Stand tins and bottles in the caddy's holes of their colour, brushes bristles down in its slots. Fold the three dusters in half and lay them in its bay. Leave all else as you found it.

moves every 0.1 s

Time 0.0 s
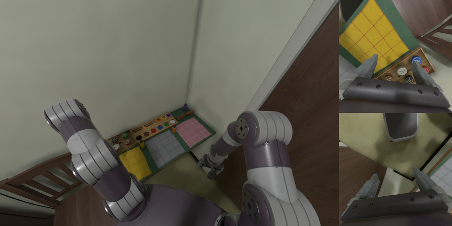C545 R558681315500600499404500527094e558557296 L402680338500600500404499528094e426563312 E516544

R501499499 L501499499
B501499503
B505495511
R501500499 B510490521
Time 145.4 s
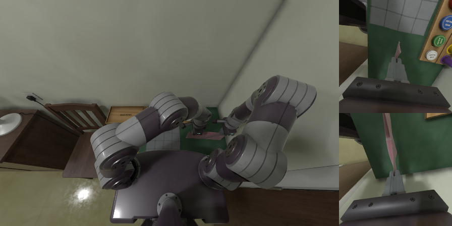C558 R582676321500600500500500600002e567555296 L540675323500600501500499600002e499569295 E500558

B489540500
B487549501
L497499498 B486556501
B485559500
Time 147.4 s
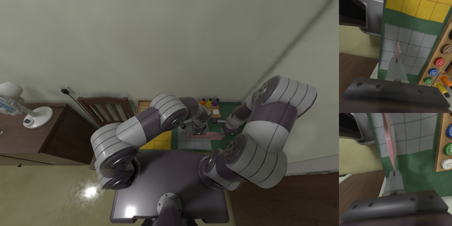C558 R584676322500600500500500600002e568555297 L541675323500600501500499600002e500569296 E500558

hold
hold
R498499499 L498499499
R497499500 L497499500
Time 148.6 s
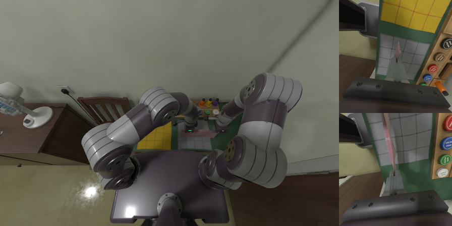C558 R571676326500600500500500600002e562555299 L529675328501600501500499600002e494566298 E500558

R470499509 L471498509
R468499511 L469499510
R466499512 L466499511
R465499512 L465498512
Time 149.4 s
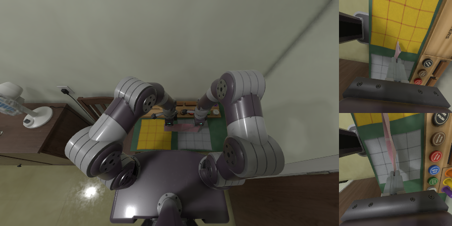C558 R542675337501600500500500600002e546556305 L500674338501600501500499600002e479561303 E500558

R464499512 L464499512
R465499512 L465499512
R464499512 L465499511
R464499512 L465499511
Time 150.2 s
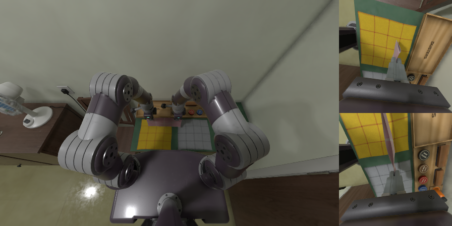C558 R512675348501600505500495600002e529560309 L469674350501600506500494600002e462560307 E500558

R466499516506500501500 L467499515506500501500
R468499518507500501500 L469500518507500501500
R472500522508500501500 L471500522508500501500
R474500525509500501500 L474499525508500501500
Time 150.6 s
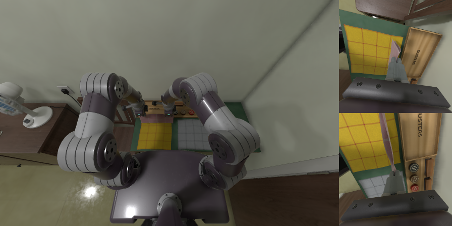C558 R499675357500599515500485599002e522564310 L455674359501599516500484599002e455561309 E500558

R478500528509500500500 L478499529508500501500
R482500531509500500500 L481500532509500500500
R487500534509500500500 L486500534509500500500
R491500535509500501500 L490500535509500501500
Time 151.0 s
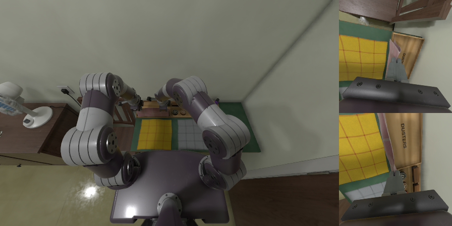C558 R491676371500596527500473596002e517570314 L448674373501596527500473596002e451564313 E500558

R496500536509500501500 L495500536509500501500
R500500535508500500500 L498500536509500500500
R501500534508500500500 L500500535508500500500
R502501534508500500500 L501500534507500500500
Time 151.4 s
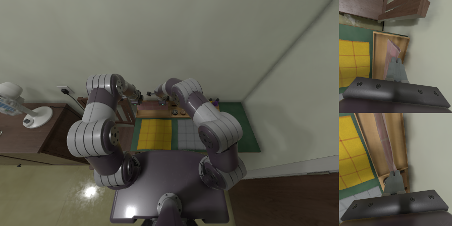C558 R489676385500593536500464593002e516577319 L446675386501593537500463593002e449570319 E500558

R503501531507500500500 L502500531507500500500
R503500528506500500500 L502500528506500500500
R503499525505500500500 L502500525505500500500
R502500521 L502499522504500500500
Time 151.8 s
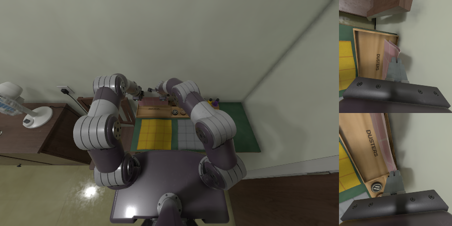C558 R490677398500590544500456590002e517583323 L446676400501590544500456590002e449576323 E500558

R502500518503500500500 L502499518503500500500
R502500514 L501499515
R502499510502500500500 L501499510502500500500
R502499507 L501499507
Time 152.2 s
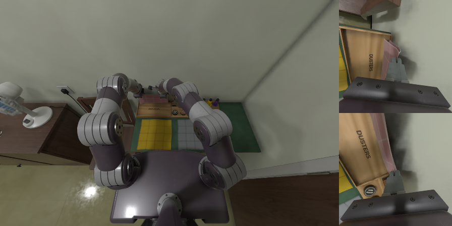C558 R490678404500589546500454589002e517588326 L446676406501588547500453588002e450579326 E500558

R502499503 L501499503
R501499501 L501499501
hold
hold
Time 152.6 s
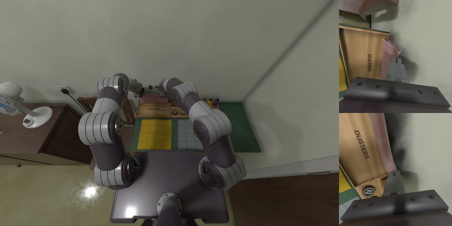C558 R490678405500589546500454589002e517588327 L446676407501588547500453588002e450580327 E500558

hold
hold
hold
R503499499 L502498498
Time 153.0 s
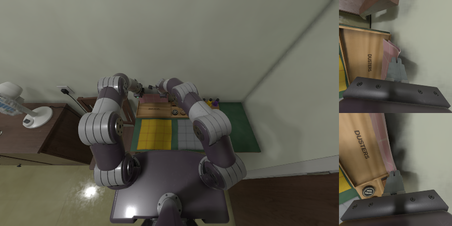C558 R490678405500589546500454589002e517588327 L446676407501588547500453588002e450580327 E500558

hold
R502498498
L501499499
hold
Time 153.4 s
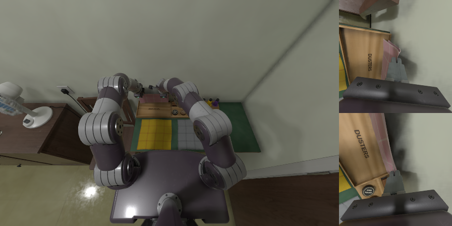C558 R490677405500589546500454589002e517588327 L447676407501588547500453588002e450580327 E500558

hold
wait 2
R501500499
R501501499 L500501499
R501503500 L500503500
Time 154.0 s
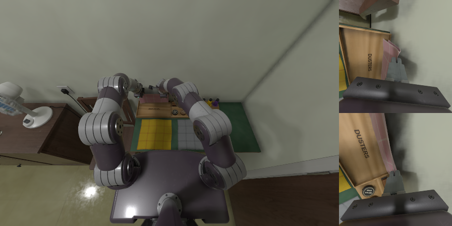C558 R490678405500589546500454589002e517588327 L447676407501588547500453588002e450580327 E500558

R501505501501500500500 L500505501
R500507501 L499507501501500501500
R500509500 L499509500
R500509498501500500500 L500509498
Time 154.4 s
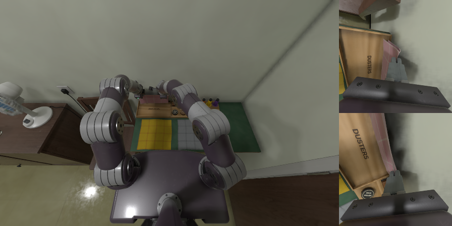C558 R490682406500588547500453588002e516591328 L446680408501588547500453588002e450583328 E500558

R501509495 L500509496501500500500
R501509492501500500500 L500508493502500500500
R501507491 L499507491
R501507490501501500500 L500507490501499501500
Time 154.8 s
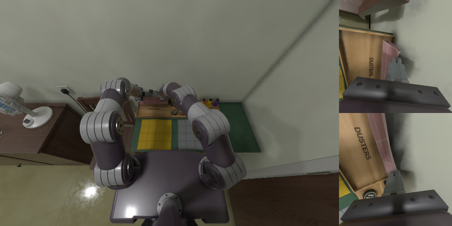C558 R490686403500588548500452588002e516593327 L446684406501587549500451587002e449585328 E500558

R501506490 L500507490
R502507490501500500500 L500507490
R502506491 L500506490501500500500
R501506490501500500500 L500506490
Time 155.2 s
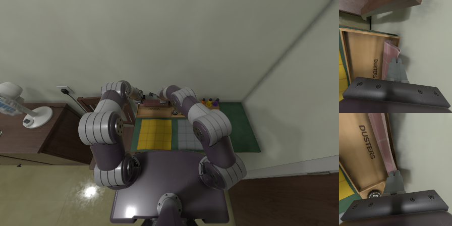C558 R490689400500587549500451587002e516594325 L446688402500587549500451587002e450586326 E500558

R501506490 L500506491
R501505492 L499505492
R502504494501500500500 L500504493
R502502496 L500502496501500501500
